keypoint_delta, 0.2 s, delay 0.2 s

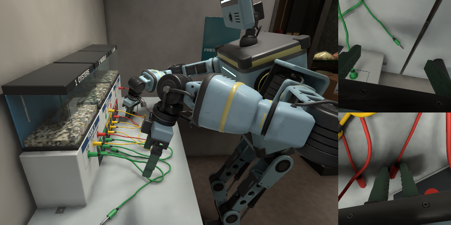R -224 522 1069, -29 94 16, -44 2 -90, 20. L -48 346 448, -33 94 -3, 8 -1 -100, 110. Base. Camera 545, 1 42 91, 100 -3 0

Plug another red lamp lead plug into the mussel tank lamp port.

R506504498487495506487495506 L500500500 B500500500
